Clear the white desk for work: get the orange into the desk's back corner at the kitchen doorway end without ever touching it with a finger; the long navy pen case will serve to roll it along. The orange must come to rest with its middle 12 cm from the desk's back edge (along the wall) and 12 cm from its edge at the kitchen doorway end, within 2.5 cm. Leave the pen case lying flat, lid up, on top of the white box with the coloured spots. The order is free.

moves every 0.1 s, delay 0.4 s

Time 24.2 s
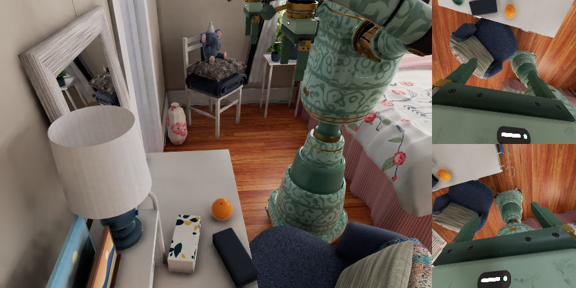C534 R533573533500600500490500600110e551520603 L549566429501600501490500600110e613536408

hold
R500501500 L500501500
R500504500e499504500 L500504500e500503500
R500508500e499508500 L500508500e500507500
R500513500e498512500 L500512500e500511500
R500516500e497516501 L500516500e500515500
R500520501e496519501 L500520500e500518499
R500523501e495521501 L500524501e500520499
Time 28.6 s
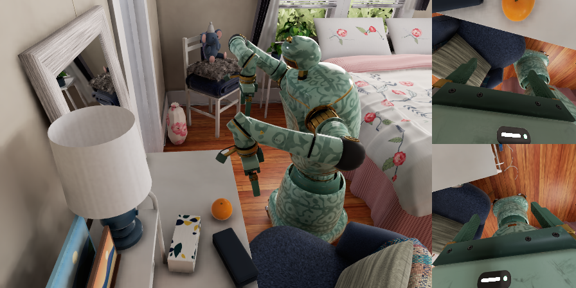C534 R532649533500600500490500600110e526596605 L533661427523597503490499600110e589614405

L500501497500502500500
L499502492500505501500
L498505484501509503500e504515495
L498507477502512504497e506522493
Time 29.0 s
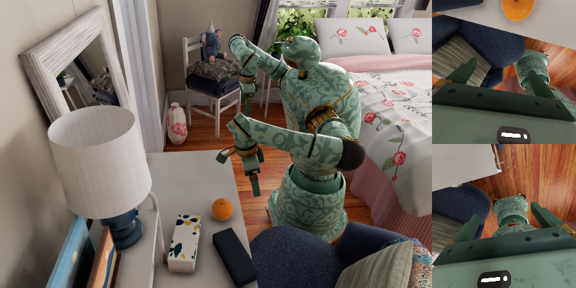C534 R533649533501600500490500600110e526596605 L533661427523597503490499600110e589614405

L497508472503515505500e506524493
L496508469503517505500
L496508469502517505500
L496508469502517506500
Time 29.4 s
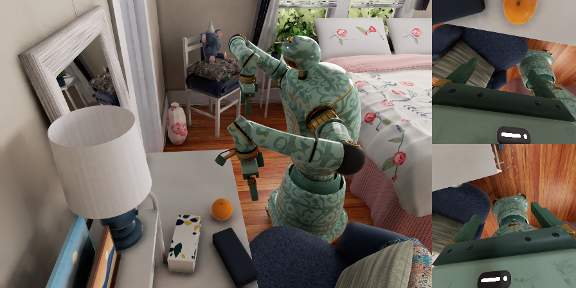C534 R533649533501600500490500600110e526596605 L532662422521598502500498600110e590617404

L496508468502518506500
L496508469502518506496
L496508469502518506500
L496509469503518506500
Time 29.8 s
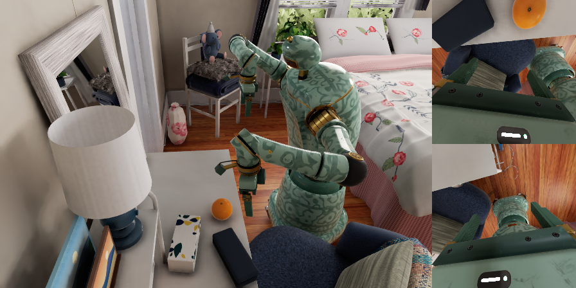C534 R532649533501600500490500600110e526596605 L530666409514599503525494597107e593625402

L496508469503517506500
L496508469502517506500
L496508469502518506500
L495508470502518506496
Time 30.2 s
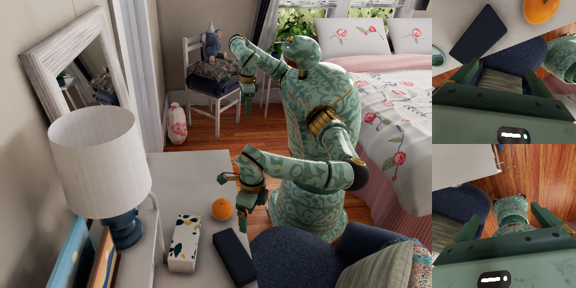C534 R533649533501600500490500600110e526596605 L528670396506600504550493586103e595629401

L495507470502517507500
L495507470502517507500
L496507472502516506500
L496506476502515505500
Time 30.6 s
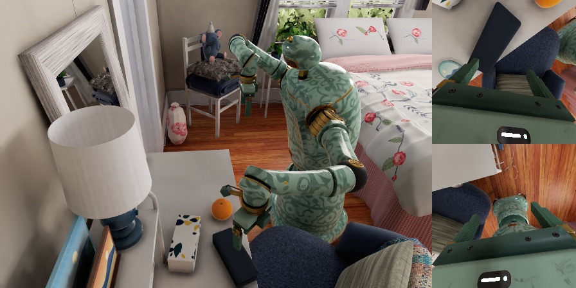C534 R533649533501600500490500600110e526596605 L526673382500600509571494570103e594630401

L497504483501511504500
L498502490500506503500
L499501495
hold
